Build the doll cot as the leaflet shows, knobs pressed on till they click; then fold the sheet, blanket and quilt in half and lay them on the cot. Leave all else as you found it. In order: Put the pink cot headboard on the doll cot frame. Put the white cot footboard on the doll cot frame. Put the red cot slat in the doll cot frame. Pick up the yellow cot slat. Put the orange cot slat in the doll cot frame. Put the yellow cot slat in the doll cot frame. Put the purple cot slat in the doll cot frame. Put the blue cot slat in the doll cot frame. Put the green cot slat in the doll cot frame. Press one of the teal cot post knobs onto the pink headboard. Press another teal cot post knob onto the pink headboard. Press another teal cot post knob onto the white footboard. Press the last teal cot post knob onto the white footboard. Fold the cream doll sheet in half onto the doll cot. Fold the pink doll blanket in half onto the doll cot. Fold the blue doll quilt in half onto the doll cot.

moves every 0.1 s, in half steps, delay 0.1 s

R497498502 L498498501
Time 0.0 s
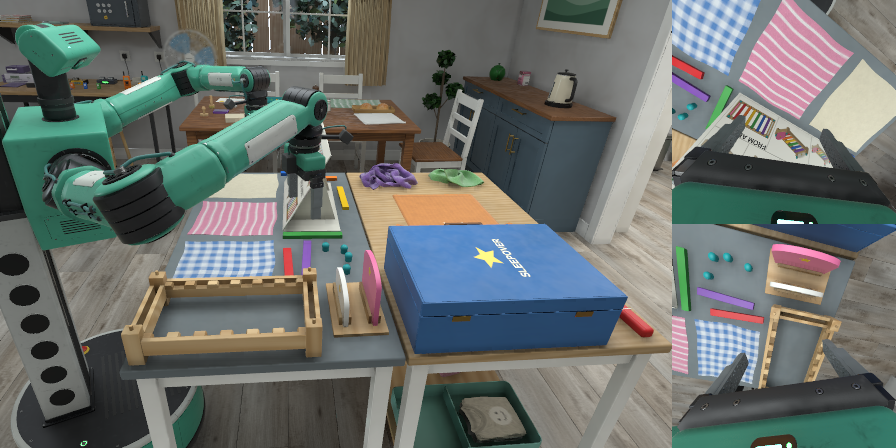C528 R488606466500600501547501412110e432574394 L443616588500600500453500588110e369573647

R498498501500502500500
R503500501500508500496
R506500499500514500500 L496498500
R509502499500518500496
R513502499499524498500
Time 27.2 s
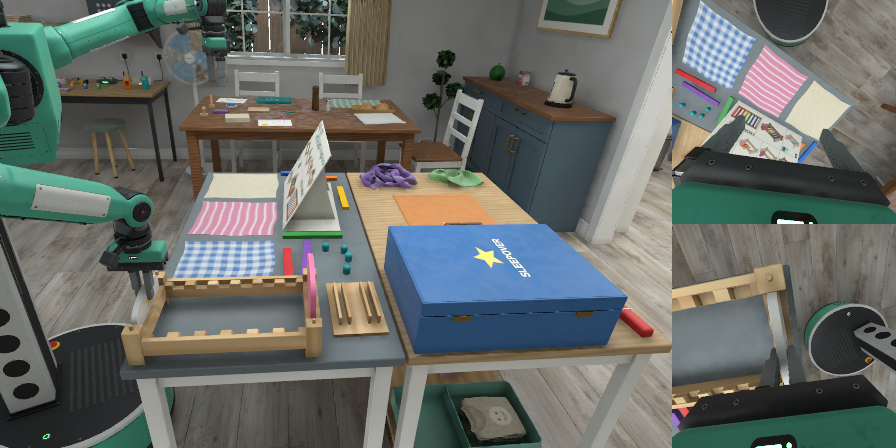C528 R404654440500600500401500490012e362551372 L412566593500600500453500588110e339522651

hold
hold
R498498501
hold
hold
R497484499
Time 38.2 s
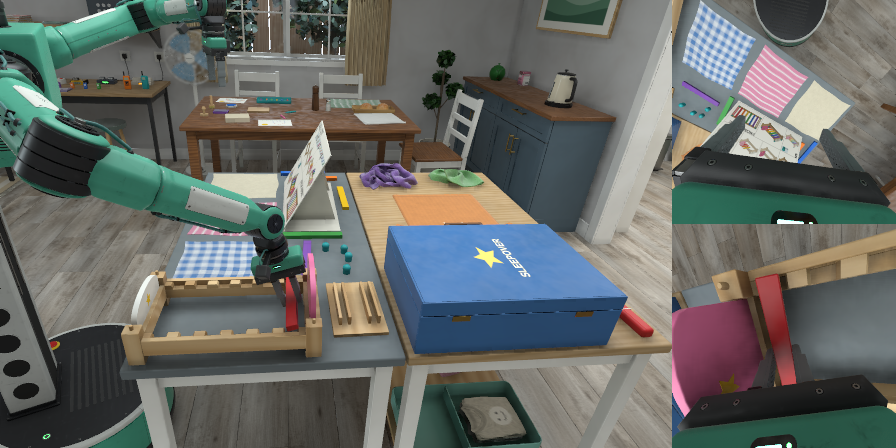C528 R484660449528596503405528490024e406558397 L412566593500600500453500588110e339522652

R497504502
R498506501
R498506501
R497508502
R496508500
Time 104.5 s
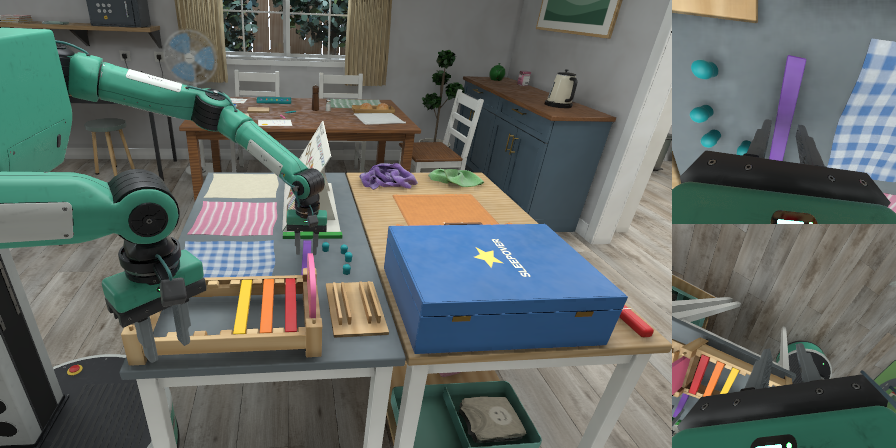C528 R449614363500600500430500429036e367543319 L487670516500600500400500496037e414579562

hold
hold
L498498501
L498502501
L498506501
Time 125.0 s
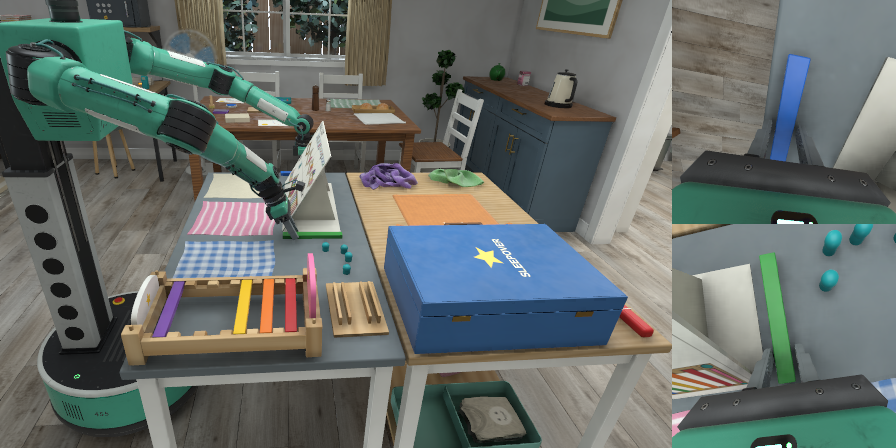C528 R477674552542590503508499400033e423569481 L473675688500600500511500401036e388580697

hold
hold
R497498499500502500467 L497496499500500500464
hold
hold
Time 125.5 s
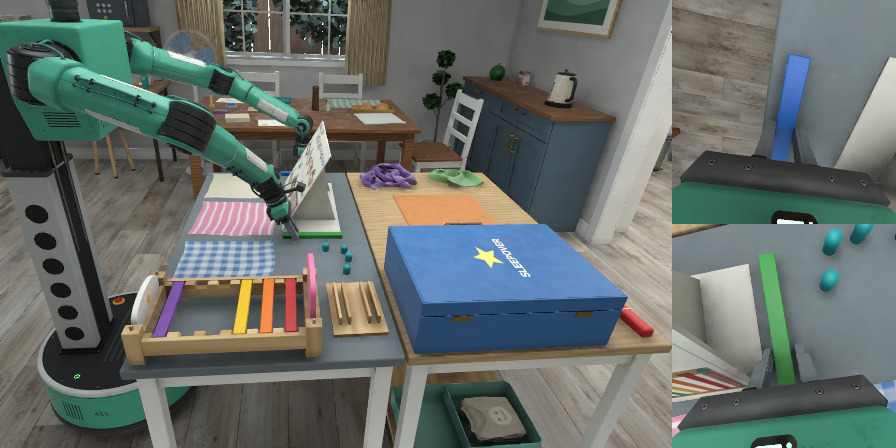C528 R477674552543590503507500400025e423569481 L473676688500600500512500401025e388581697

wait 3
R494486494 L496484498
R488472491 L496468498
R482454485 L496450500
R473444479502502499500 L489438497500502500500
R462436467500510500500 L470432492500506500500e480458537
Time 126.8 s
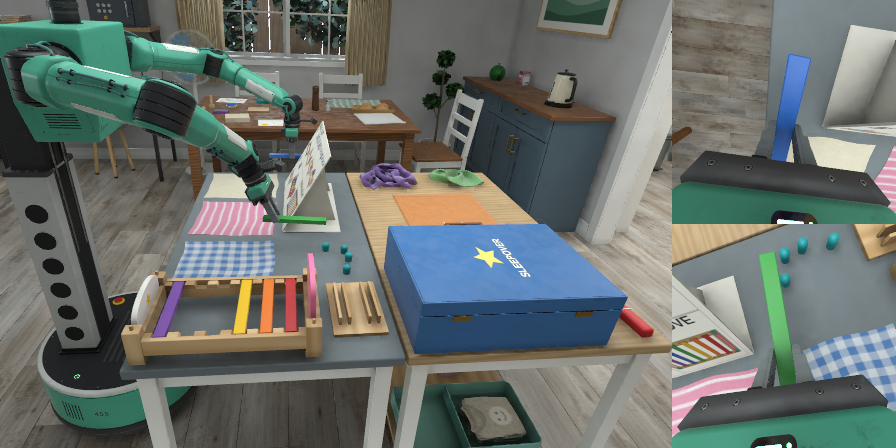C528 R462652540543590497493500400024e417555463 L460653684501600500503500400024e375566713

R461456435500530500500 L424446471501516502500
R475464427500532500500 L432450464498518501500
R482470422500534500500 L446462453498524501500
R482472420500536500500 L458472441501530502500e500488500
R485472420498536501500 L468480435501534502500e513486495
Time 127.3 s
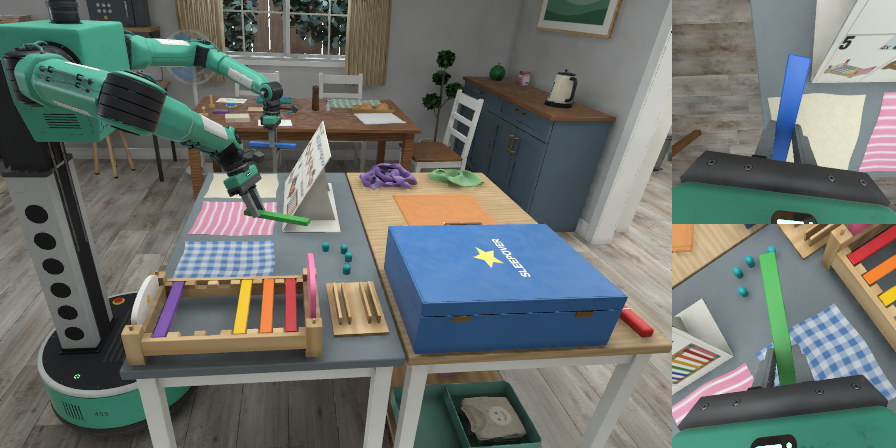C528 R453641522540590486467501406024e408550449 L441641676501600500487500401024e363560722

R485472420498534501500e463488457 L472480433498536501500
R482474422500534500500e460488456 L472482433498534501500
R482470422500536500500 L472478433500534500500e522498487
R482472422500536500500 L470482434500534500500
R483472424499534498500 L470482434500534500500
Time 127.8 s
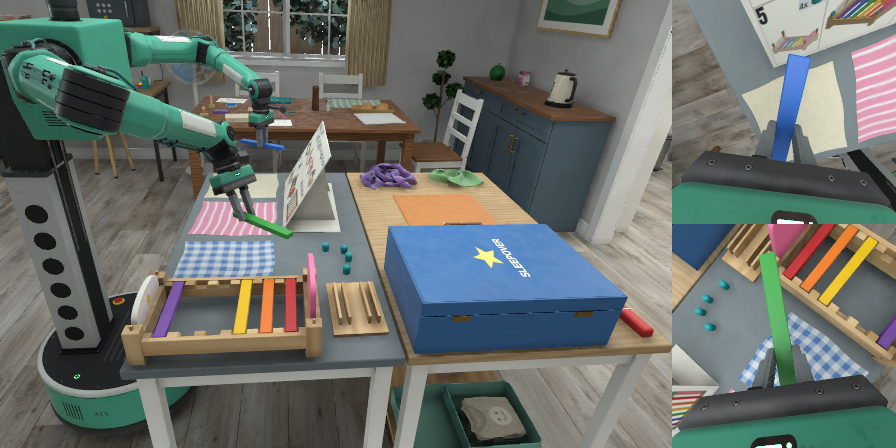C528 R448634501533591474438500421024e397547437 L433636659500600500457500410024e366557720

R483470424499534498500 L473480435500534500500
R482472422498536501500e457492467 L473482435500534500500
R482472422498536501500e455492468 L474482437498532501500
R483472424500534500500e455494471 L475484443498530501500e530492480
R481474430500532500500 L477486453500526500500e526490482
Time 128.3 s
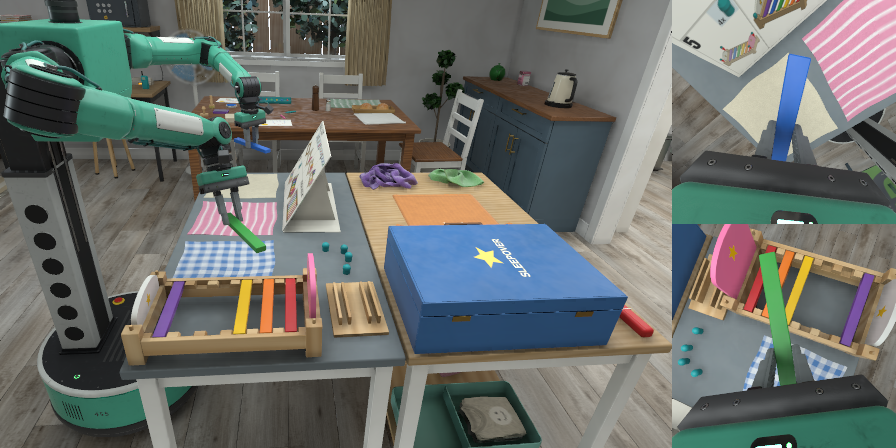C528 R444627481523591465417500445024e384546426 L426631642500600500431500427024e372557716

R483474436499530498500 L482486462500522500500e521496485
R486478445497526499500 L485492472500516500500e516504488
R489480455498522501500 L489492478498510501500e513502490
R490486468500516500500 L494496490498506501500e509498492
R491490477500512500500 L496498498500502500500
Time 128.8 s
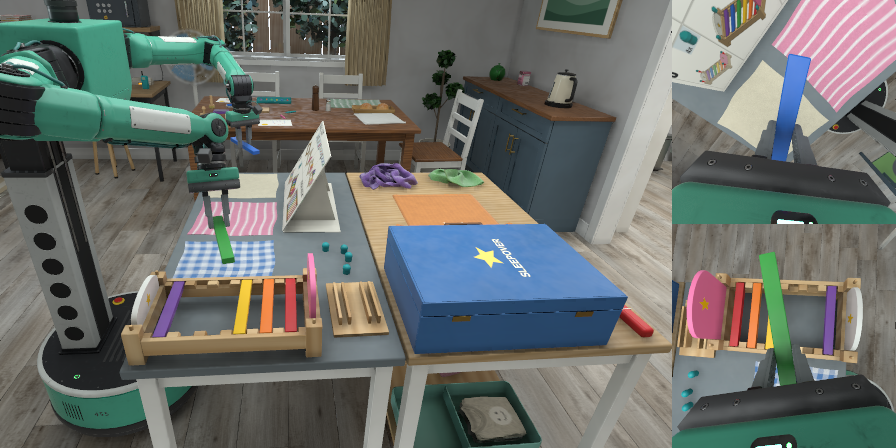C528 R440622465514591460405500468024e373545420 L422629632500600500419500441024e377556713

R495492487
hold
hold
hold
hold
R497498502
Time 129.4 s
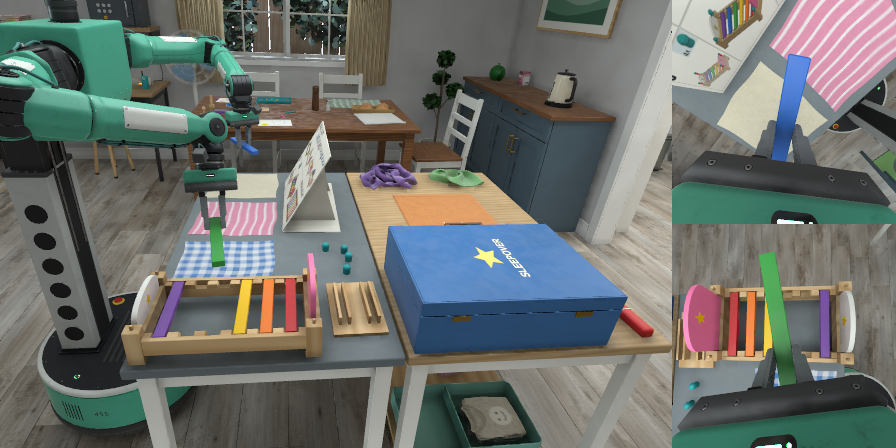C528 R440620462511591460404500473024e371545419 L422629631500600500419500441024e378556712

R498498504 L498500504
hold
hold
R497496502
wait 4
R498498501
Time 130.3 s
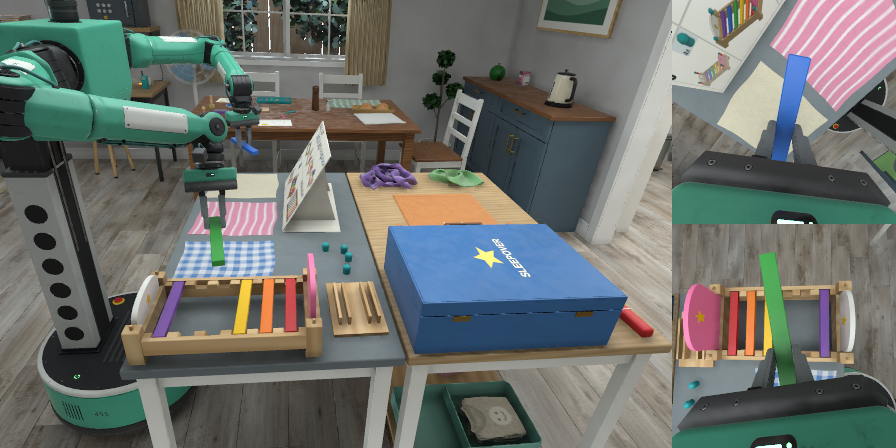C528 R440620462511591460404500473024e371545419 L422629632500600500419500441024e378556713

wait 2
B501496498
B504487493
B508476488
B511467483
B513458479
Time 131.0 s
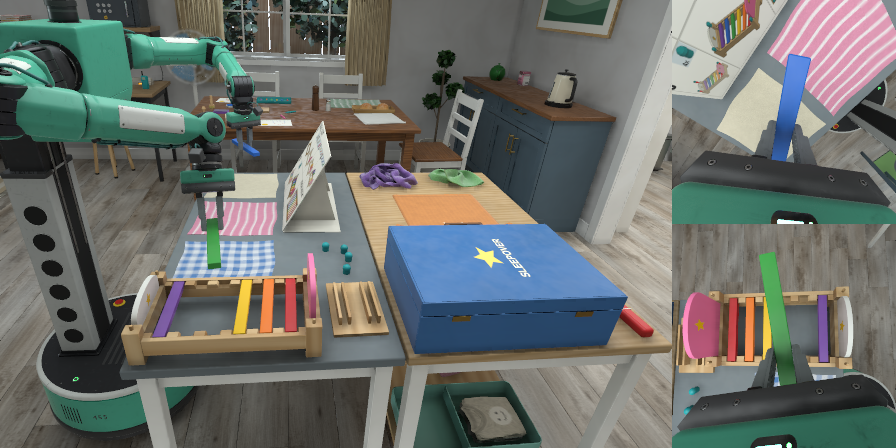C528 R439620456511590459403500474024e370545413 L425629626500600499418500443024e382556706

B515450475
B517443471
B519438468
B519435467
B520433466
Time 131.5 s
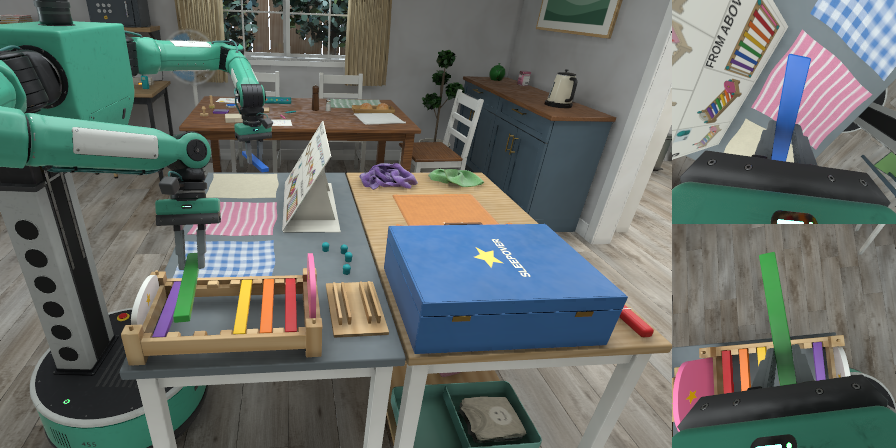C528 R438620417507591458401500484024e365545382 L440629587500600500413500451024e405556672

B520433465
B519435466
B518438468
B517443471
B516449474
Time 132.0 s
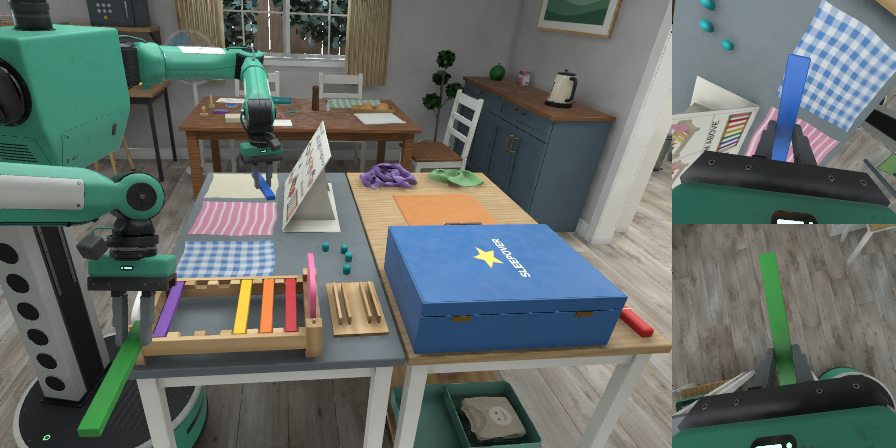C528 R431621367502591458400500496024e354545342 L454629536500600500407500462024e430556626

R499496505497500499500 B514457478
B511466482
B508476487
B505485492
hold
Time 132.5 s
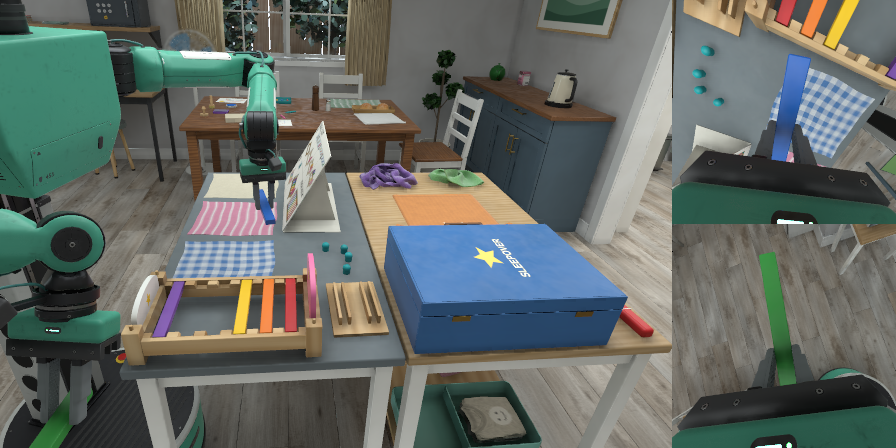C528 R424621338499591458400500504024e346545319 L459629505500600500405500469024e442556596

hold
hold
hold
R498500497
hold
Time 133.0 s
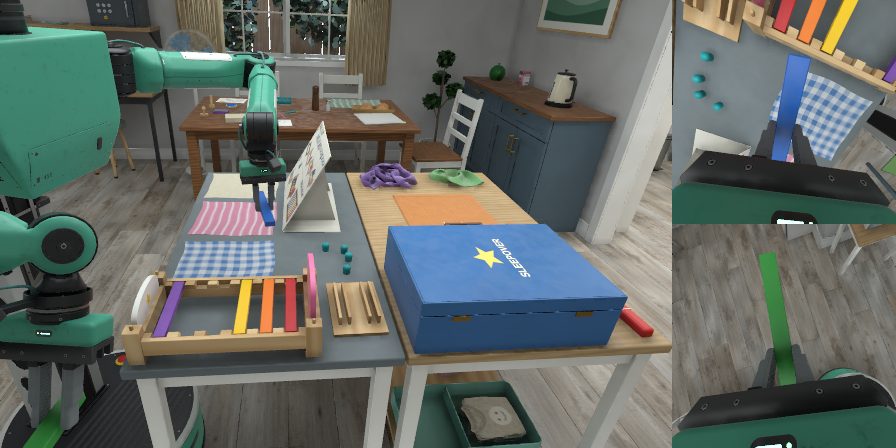C528 R424620337498590457400500504024e345545317 L460629503500600500405500470024e443556594

hold
hold
L492502491
L486504476500502500500
L477508462500506500500
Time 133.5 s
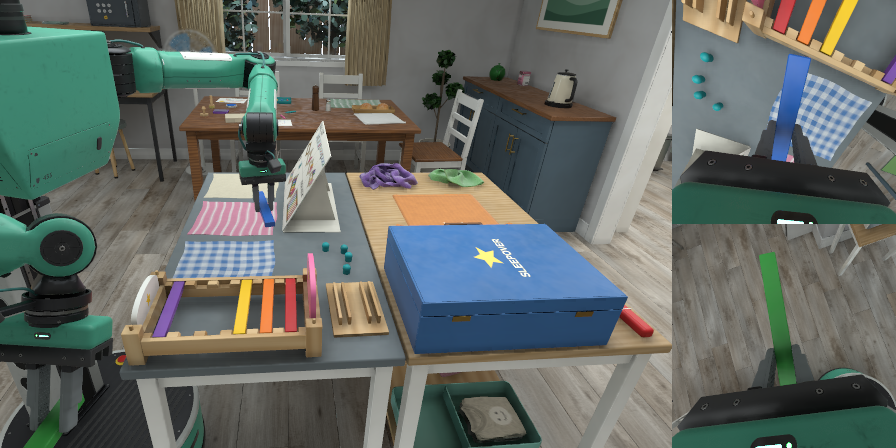C528 R423620336498590457400500504024e345545317 L459629502500600500405500470024e443556593

L472510449500506500500
L464514435499508498500
L458516422499508498500
L455518417500510500500e537514417
L455518417500510500500
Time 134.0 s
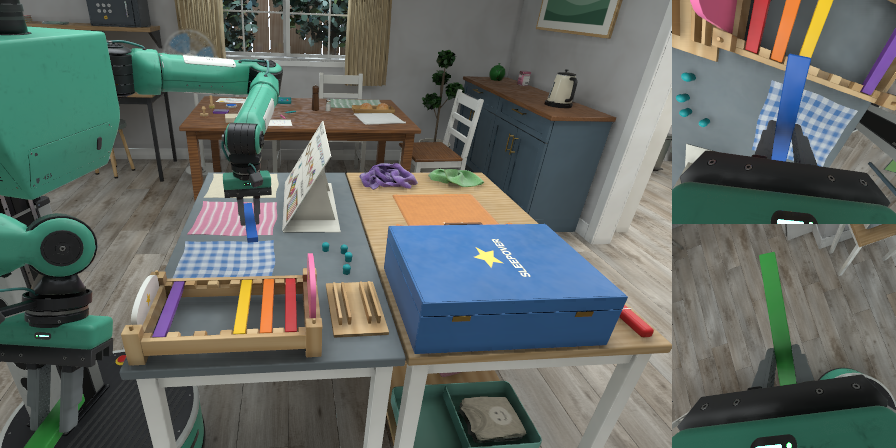C528 R423620336498590457400500504024e345545317 L451633487500600500403500475024e451560579

L455518417500510500500
L453518418498510501500
L453518418497508499500
L454518420499508498500
L458524422499508498500
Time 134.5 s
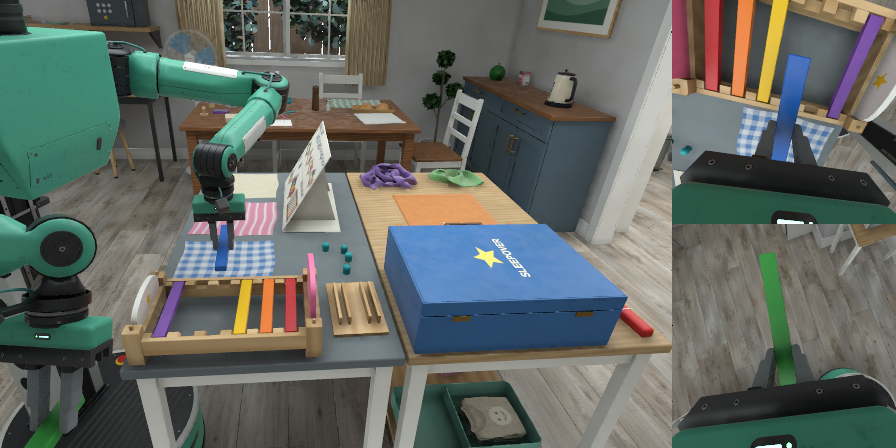C528 R423621336498590457400500504024e345545317 L439638465500600500401500484024e457565555

L461534428498508501500
L471546440
L478556452
L483554464
L485546472499500498500e491524458
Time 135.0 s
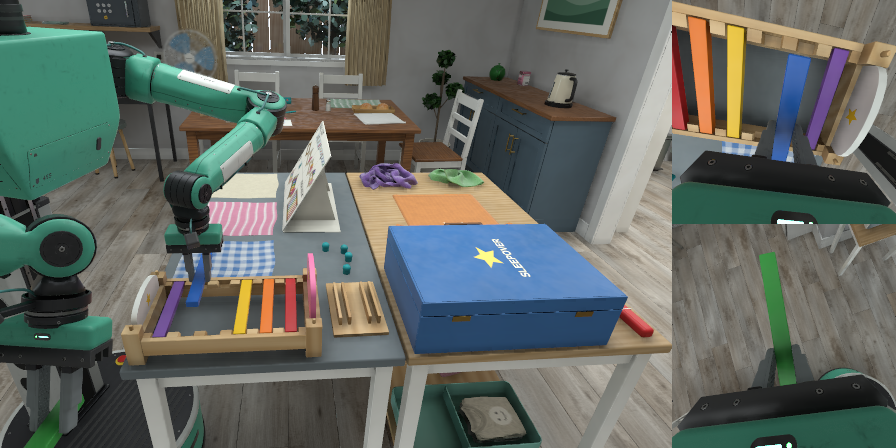C528 R423621336498590457400500504024e345545317 L431649447500600500401500489024e457574535

L489534478
L494522485
L496510493
hold
hold
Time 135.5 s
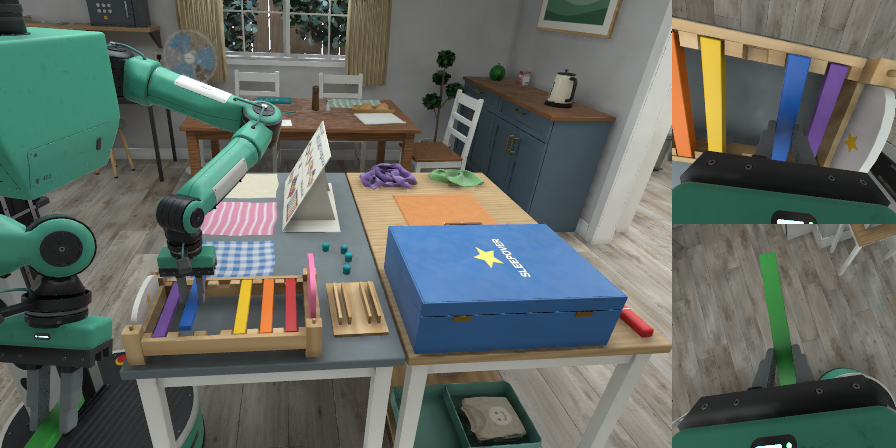C528 R423621336498590457400500504024e345545317 L428657441500600500401500489024e455579528

hold
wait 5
L499500503
L498506501
L498510501
L498510501
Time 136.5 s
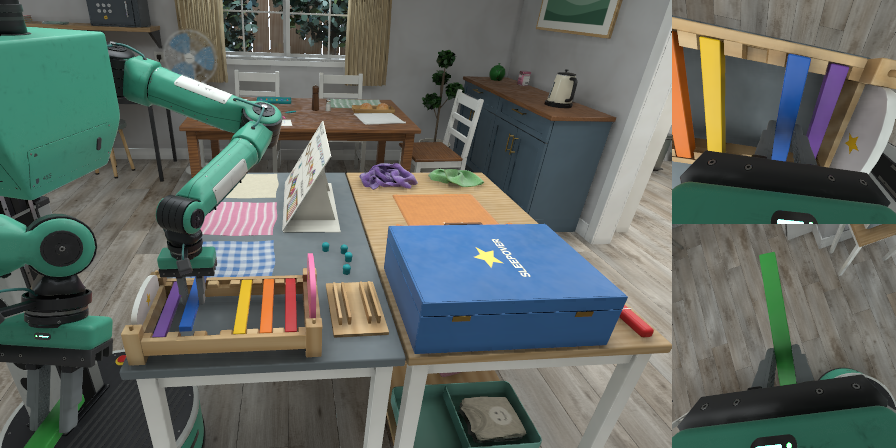C528 R423621336498590457400500504024e345545317 L428658441500600500401500489024e455579528

L498510501
L497510502
L498510504
L499508503
L499508503
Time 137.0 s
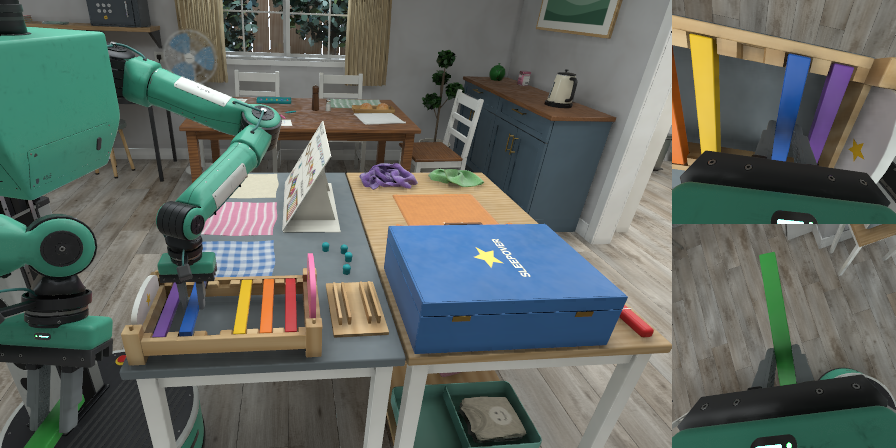C528 R423621336498590457400500504024e345545317 L428661441500600500401500489024e454581528

L498510501
L498510501
L498510501
L499498503
hold
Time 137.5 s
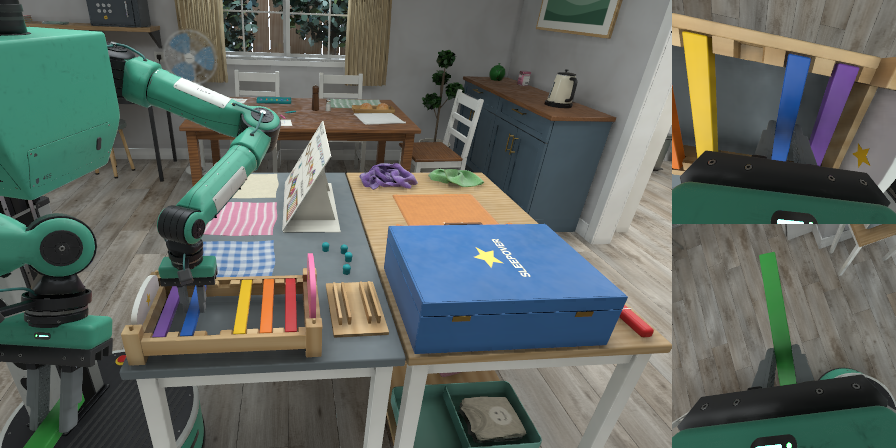C528 R423620336498590457400500504024e345545317 L428663441500600500401500489024e454582527

L498498501
hold
hold
hold
L499498503500500500512
hold
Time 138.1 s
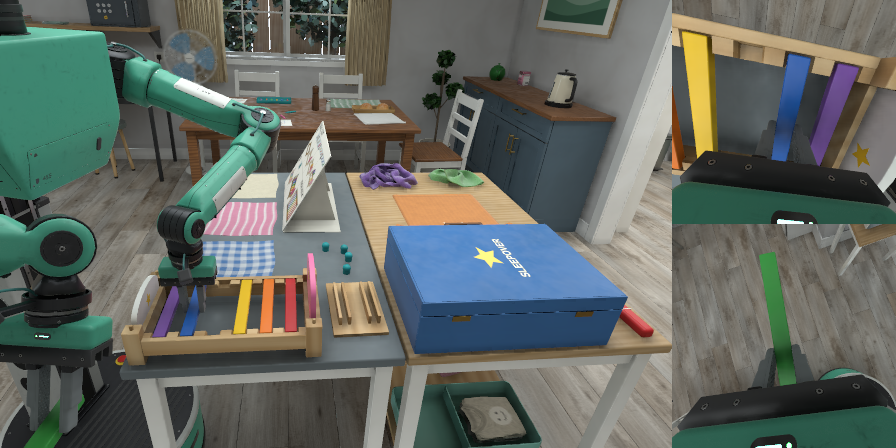C528 R423621336498590457400500504024e345545317 L428663441500600500401500489024e454582527

hold
hold
hold
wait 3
L498486501
L498470501
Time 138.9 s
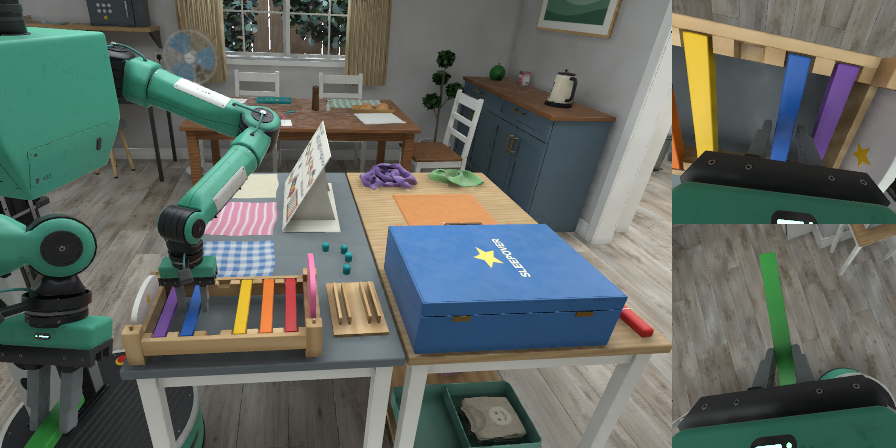C528 R423621336498590457400500504024e345545317 L428663441500600500401500489036e454582527

L499452503
L501440506
L508438521
L517442541
L531456563
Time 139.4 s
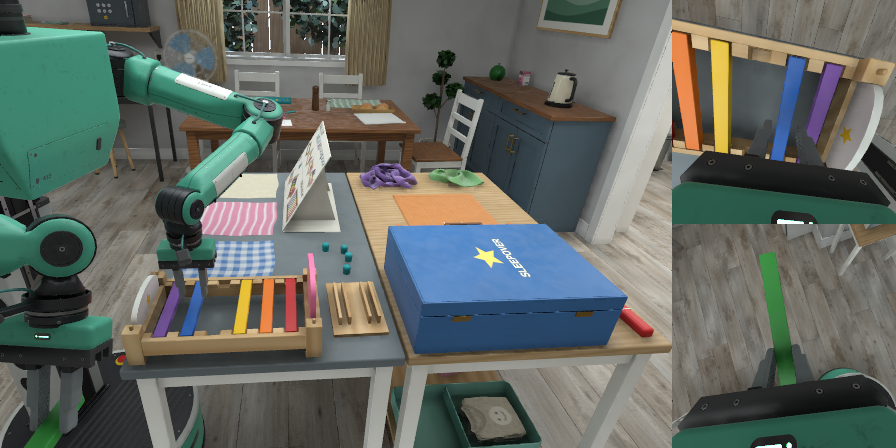C528 R423621336498590457400500504024e345545317 L429651443500600500401500489036e456575530

R499496505 L540470579
R500498516 L542478586
R504500530500498500500 L542478586
R510500548500496500500 L542478586
R512502563500496500500 L541478585
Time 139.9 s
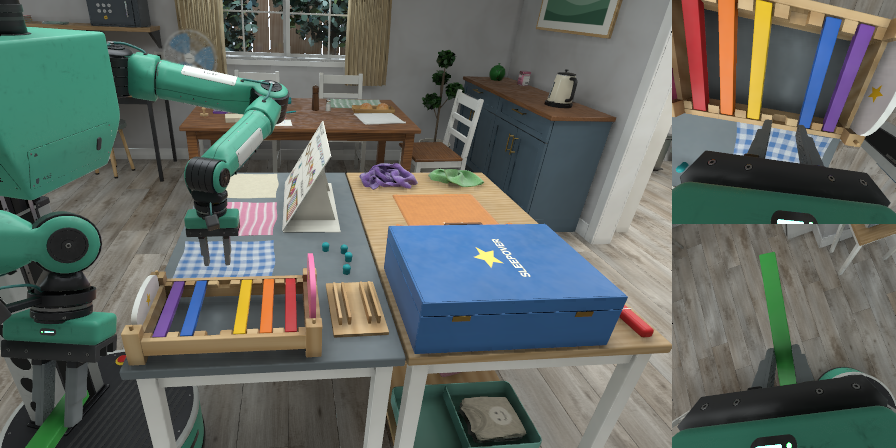C528 R424621339499590457400500504024e347545317 L440643462500600500401500489036e457568552

R516504581500494500500 L542478586e483468585
R520504595500494500500 L542478586
R520504600500494500500e592492529 L547482582
R521506602500494500500e595492534 L554486575
R520506600500492500500e594498540 L565496559
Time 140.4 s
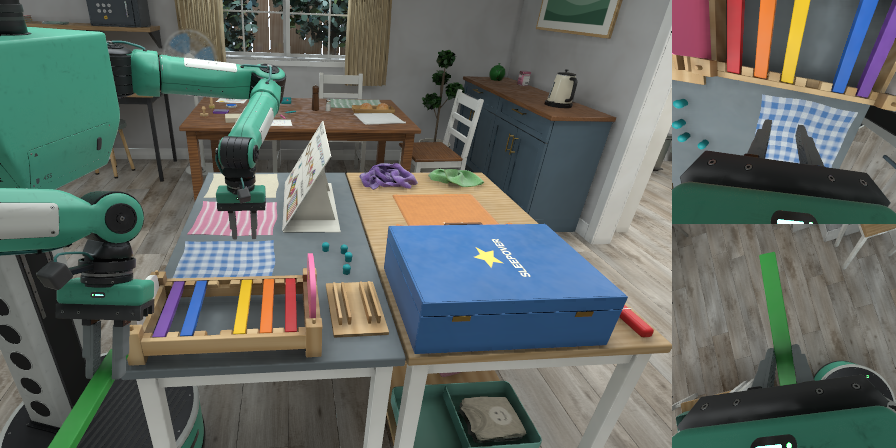C528 R429622360500590457400500499024e365544322 L452638483500600500401500489036e452561575

R520506600500492500500e591504543 L578504542
R520506600502492499500e590502549 L588510534
R522506599502494499500 L588512531
R520506600500494500500 L588512531
R517510599500494500500 L588514531
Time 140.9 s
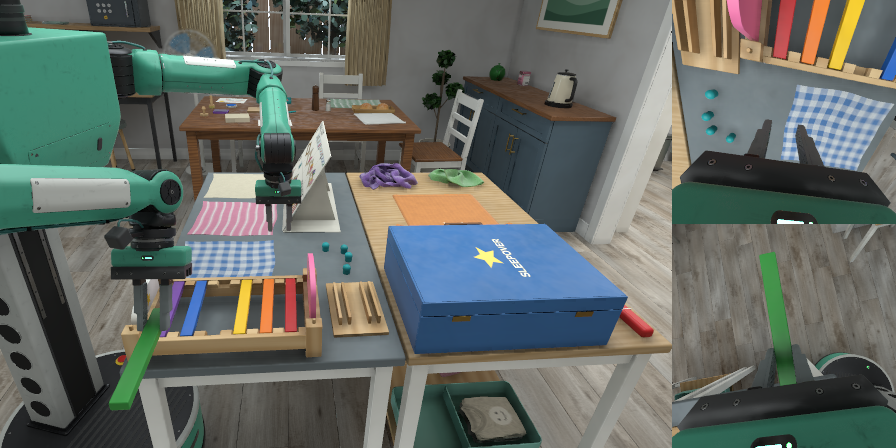C528 R435624386503591458400500493024e389544333 L473639495500600500401500489036e449560583

R514514597 L590512530
R509522597 L590514530500500500500
R506526596e572520578 L587518525
R504528596e567522581 L582524521
R504528596 L572536511
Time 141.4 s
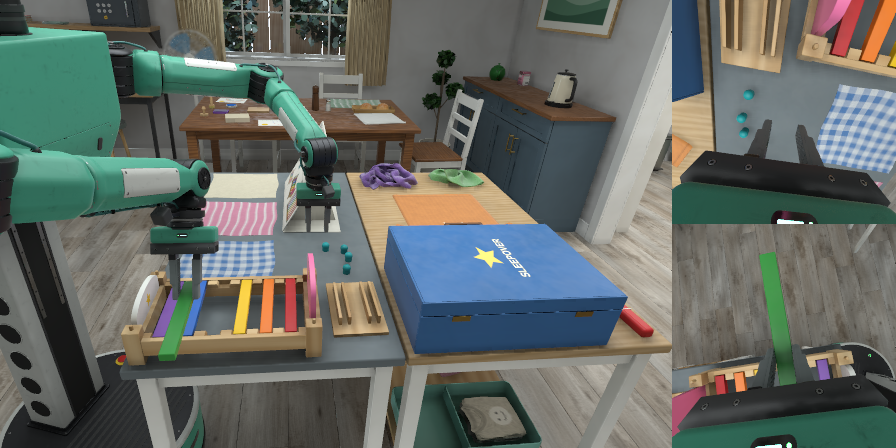C528 R439629412504590457400500490024e410549352 L497643502499600500401499489036e450562579

R504530596 L561546501502502499500
R505530595 L549548496
R505530595 L538540494
R503530594 L526530494
R502534590 L518518494
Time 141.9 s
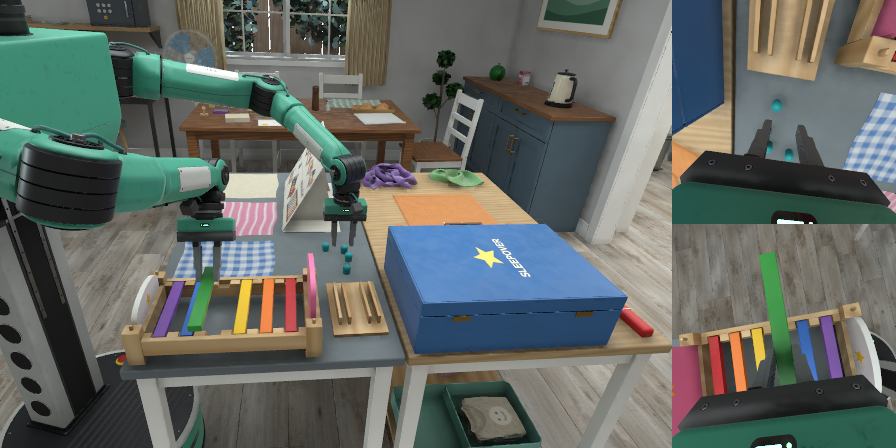C528 R441638437504590457400499490024e424557374 L513654503499600500401499490036e453569569

R499546573 L508508498
R496554556
R495556538501498497500
R495550526
R497540518 L497498499
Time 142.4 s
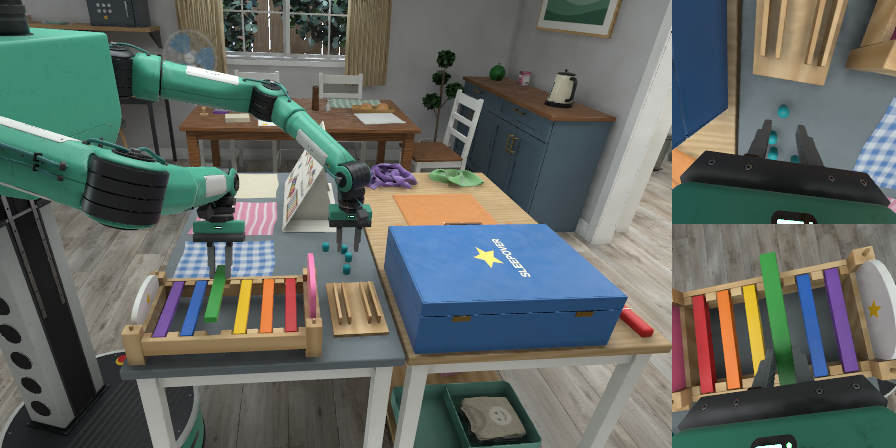C528 R441650456504590457401500490024e429568392 L516657502500600500401500490036e454571566

R496528512
R497514507
hold
hold
hold
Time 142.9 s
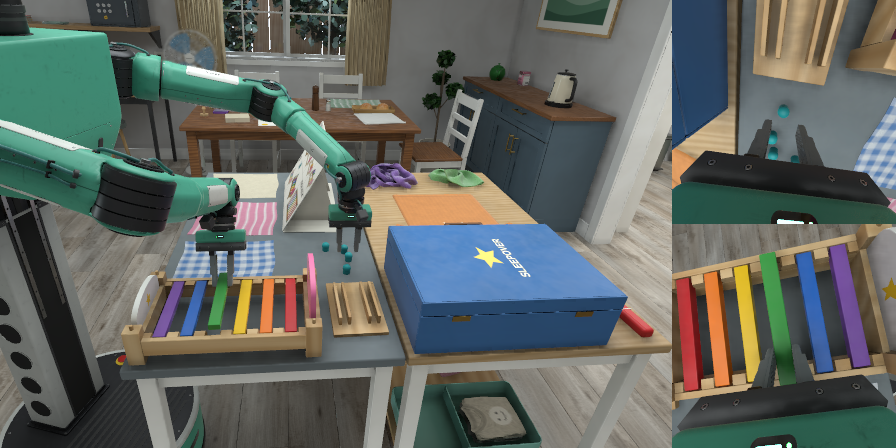C528 R441657459505590458401500489024e429572396 L516657503500600500401500490036e454571566

hold
hold
R498498497 L498496497
R497498495 L497496495
hold
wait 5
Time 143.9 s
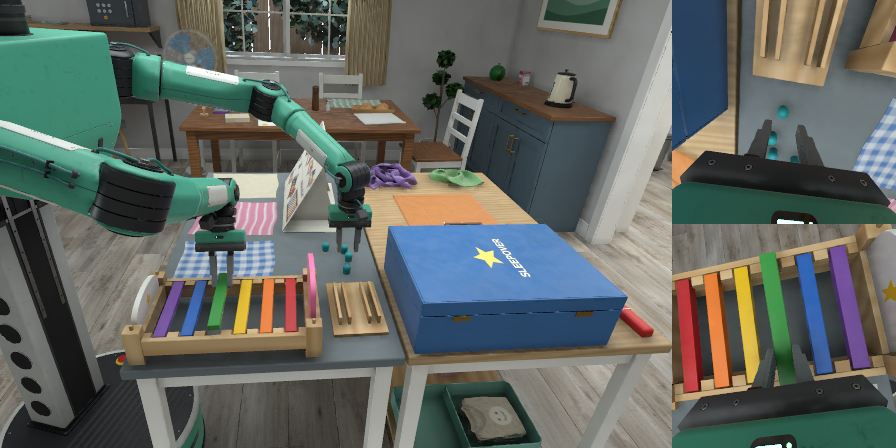C528 R441657458505590458401500489024e429572396 L516657502500600500401500490036e454571565

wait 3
R498502497
R499506494
R497508495
R498510497 L499496498
R497510499
R497510499
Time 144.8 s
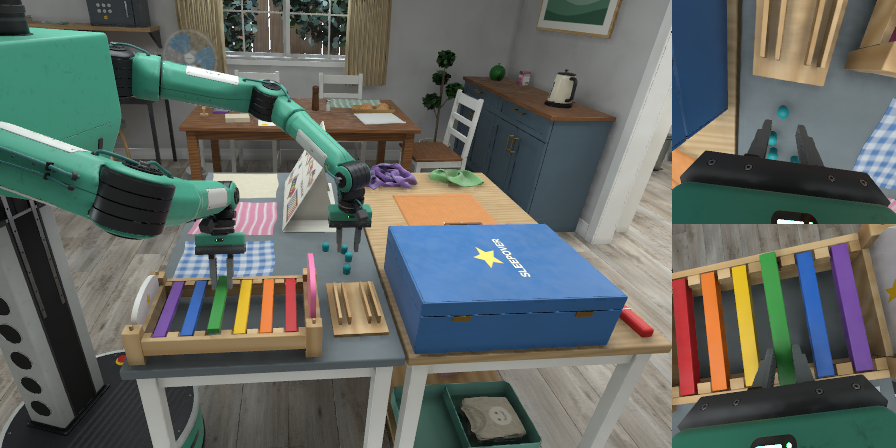C528 R441659458505590458401500489024e429573396 L516657502500600500401500490036e454571565

R497510499
R499510498
R499510498
R499510498
R497498499500500500500
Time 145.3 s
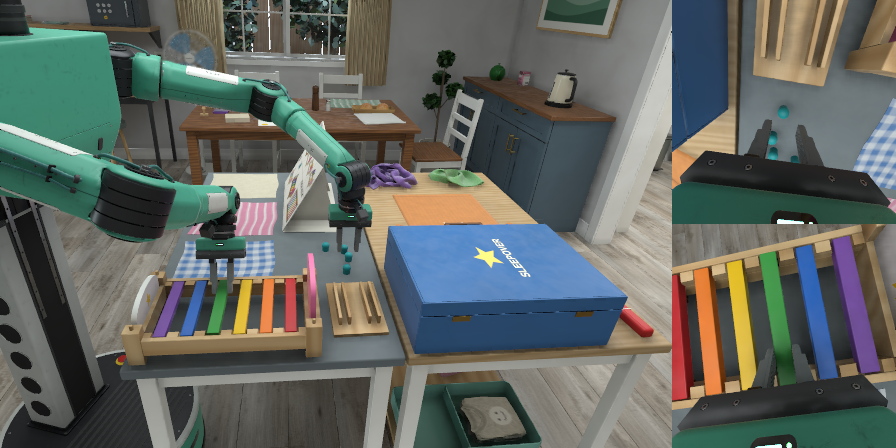C528 R441662457504590457400500490024e428575396 L516657502500600500401500490036e454571565

hold
R499498498
hold
hold
hold
R499498498500500500510
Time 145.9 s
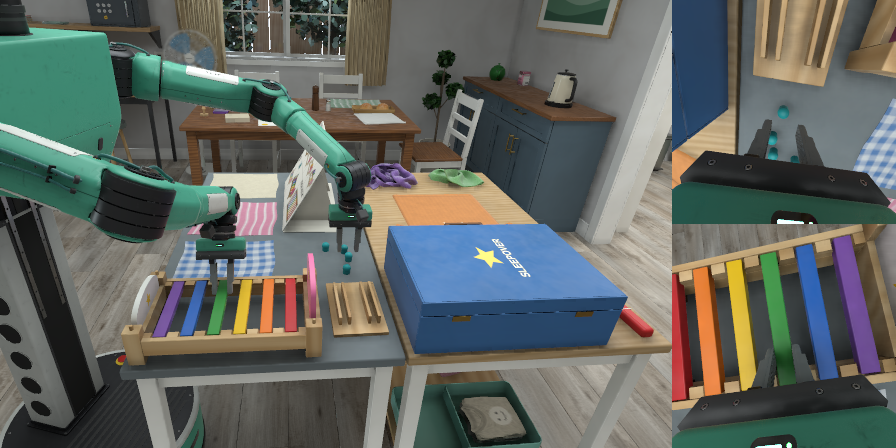C528 R441662457504590457401500490024e428575396 L516657502500600500401500490036e454571565

hold
hold
R497498499
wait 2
R498486504
R496472509
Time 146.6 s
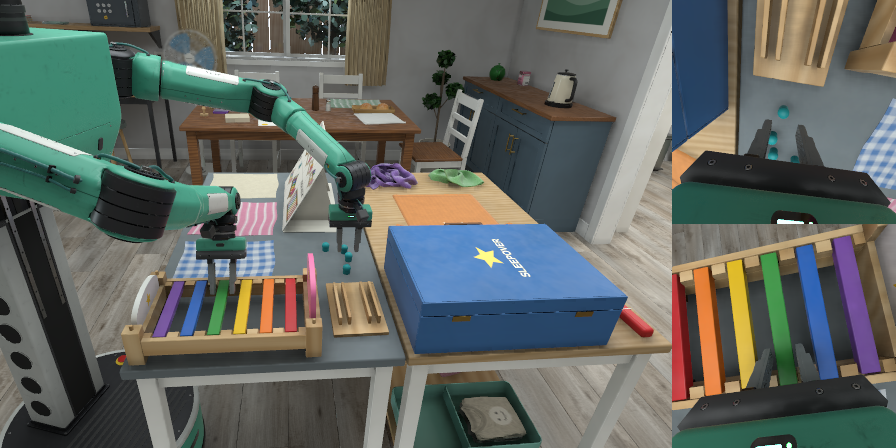C528 R441662457504590457401500490034e428575396 L516657502500600500401500490036e454571565

R497456514
R497444511503500501500
R498434497507500500500
R497430476510500501500
R497428453514500501500
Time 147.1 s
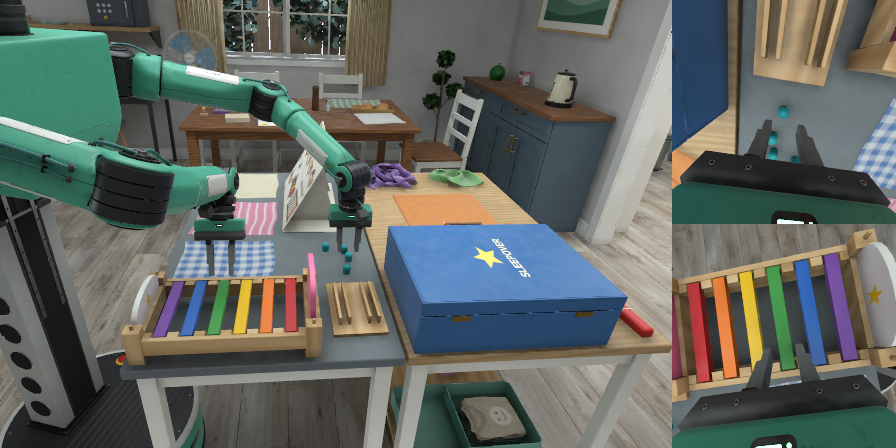C528 R441648459504592460401500490034e429569395 L516657502500600500401500490036e454571565

R497432437518500503500
R497436429518500503500
R497438429518500503500
R495448426517500501500
R496458419513500502500
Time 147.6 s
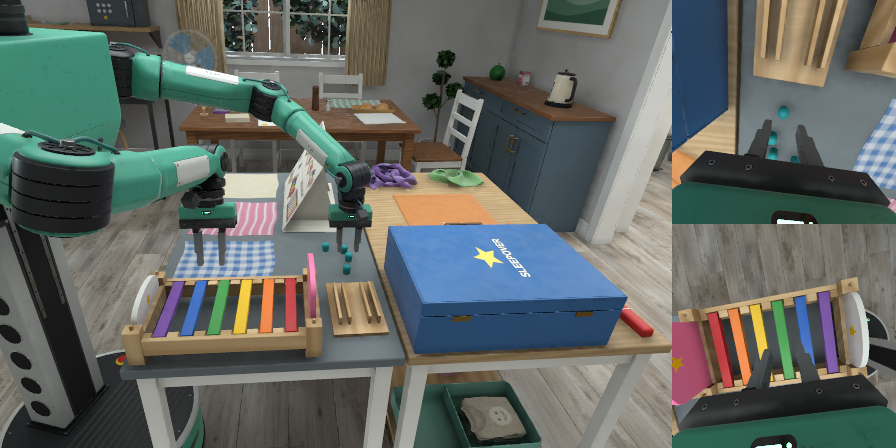C528 R441631443503597476401500489034e422558370 L516657502500600500401500490036e454571565

R494470413510500501500
R492482409508500502500
R490490406507500503500
R492490405505500501503
R491490403505502501500
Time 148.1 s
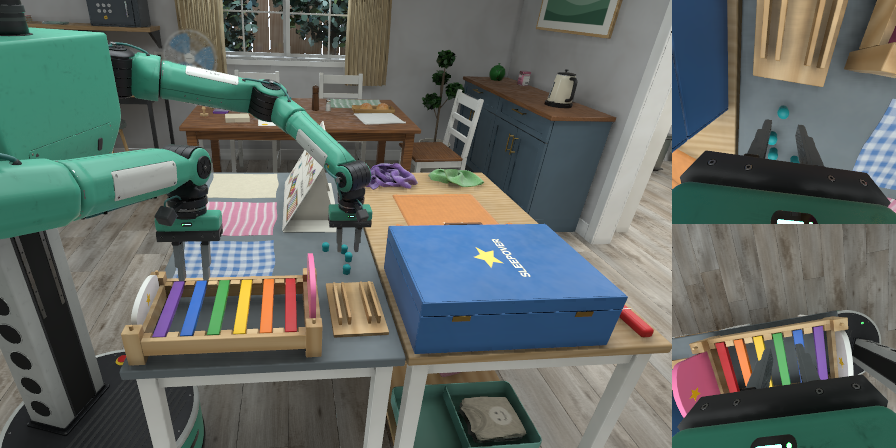C528 R439626419502599484401500489034e404553346 L516657502500600500401500490036e454571565

R492490405505502501500
R492490405505500501500
R492490405504500500500e420488448
R490490406504500500500
R490490406505500501500
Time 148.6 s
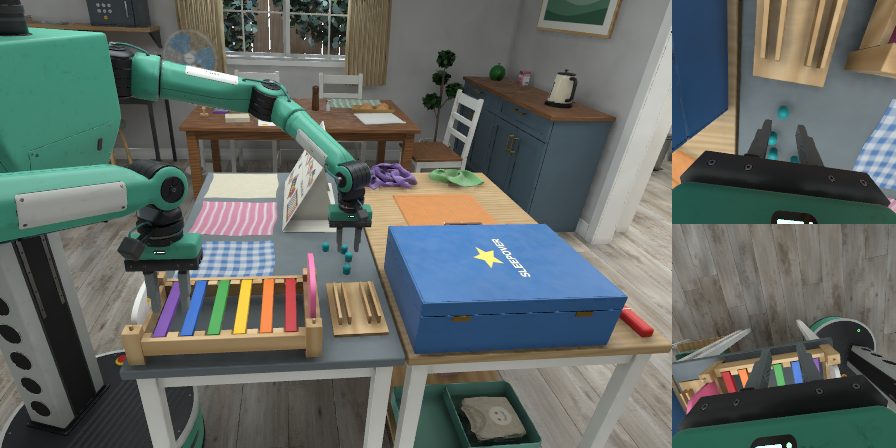C528 R437623393501599490401500490037e381551329 L516657502500600500401500490036e454571565

R492490405505500501500
R492488405505500501503
R493488406505500501500
R493488406505500501500
R492490412504500500500
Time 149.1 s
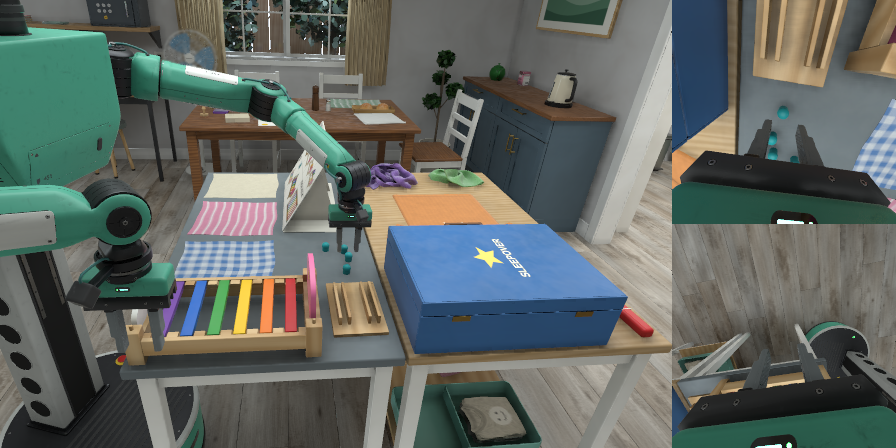C528 R435621368500600496401500489040e360551320 L516657502500600500401500490036e454571565

R491492419504500500500e456496489
R492492432e468496493
R494492443503500501500e479498496
R496494458e487502498
R497494472e495500499
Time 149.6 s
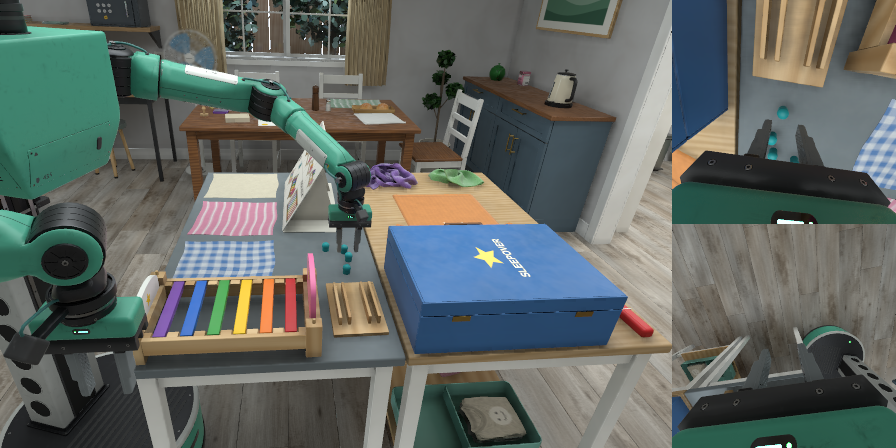C528 R434619349500600500401500489040e347550317 L516657502500600500401500490036e454571565

R499496487500500500500e500500500
R498496497e505500501
Re507502500
hold
hold
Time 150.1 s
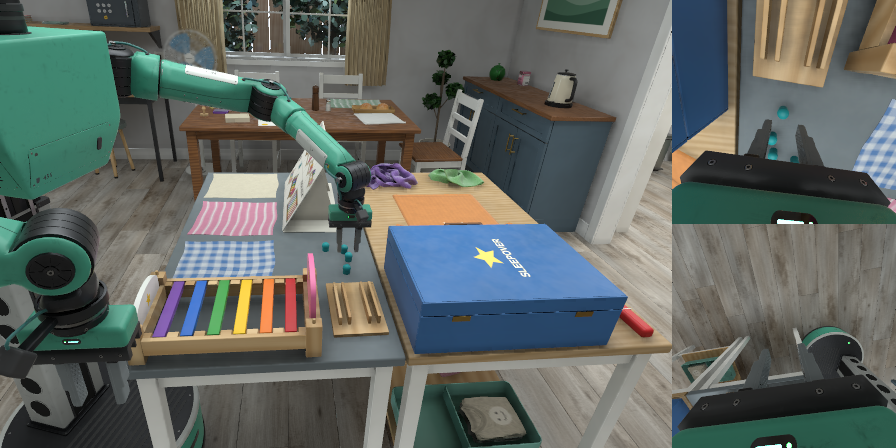C528 R434619346500600500401500489040e345550317 L516657502500600500401500490036e454571565

hold
R499498505
hold
R499498505
hold
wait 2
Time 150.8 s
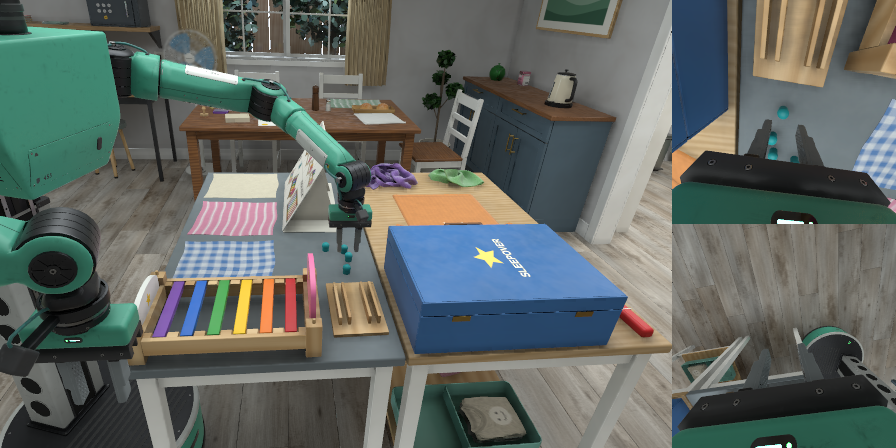C528 R434619346500600500401500489040e346550317 L516657502500600500401500490036e454571565

L498510501
L500524500
L500540500
L501550502
L498554501
L498548501
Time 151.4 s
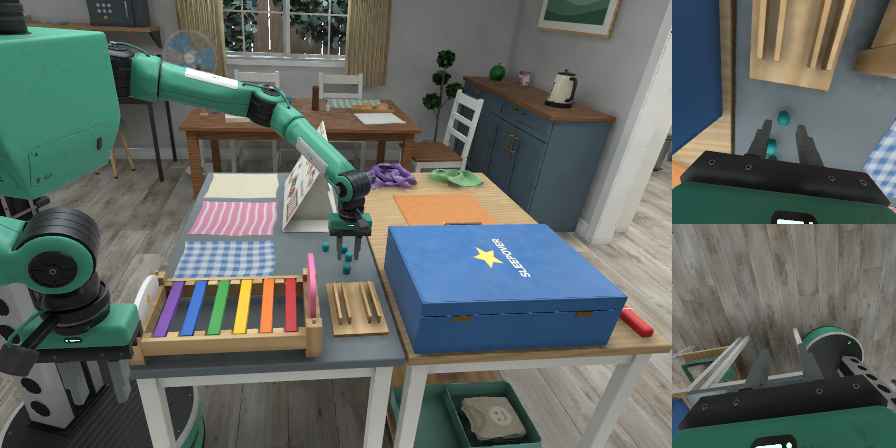C528 R434619346500600500401500489040e346550317 L517665501500600500401500490036e454575562

L498536501
L499526503
L498514504
hold
hold
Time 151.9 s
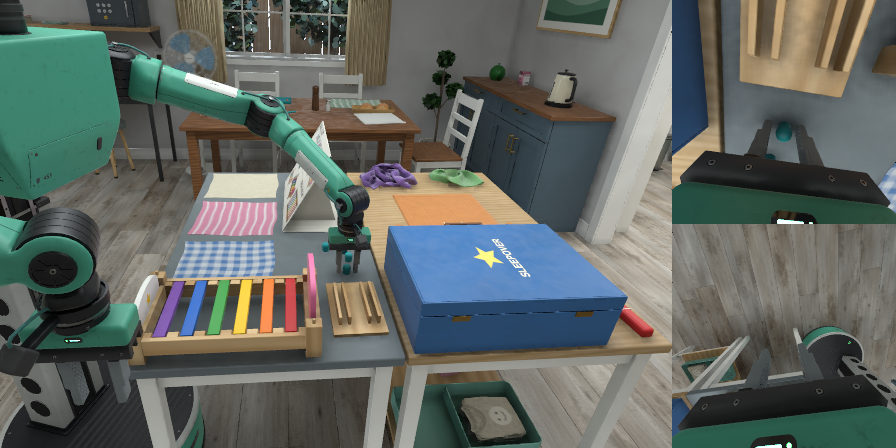C528 R434619346500600500401500489040e346550317 L517674501500600500401500490036e453580559

hold
hold
L499498503
L500498504
hold
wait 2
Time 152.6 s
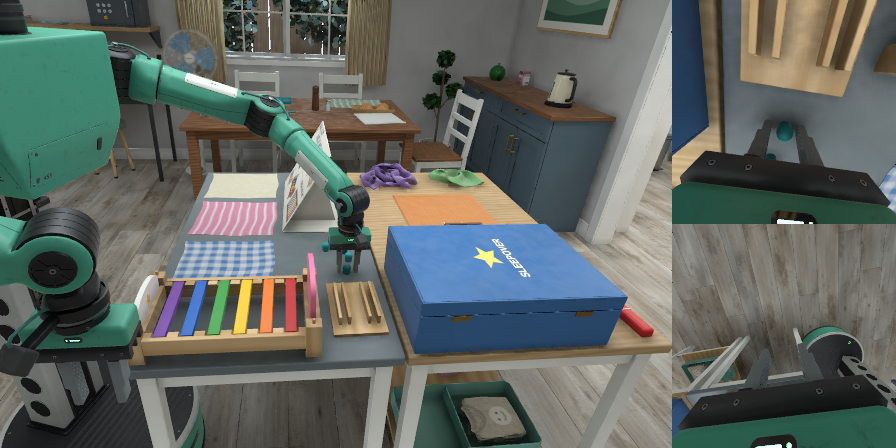C528 R434619346500600500401500489040e346550317 L517674502500600500401500490036e453580559

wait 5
L497498502500500500464
hold
hold
L499498503
hold
hold
L498484501
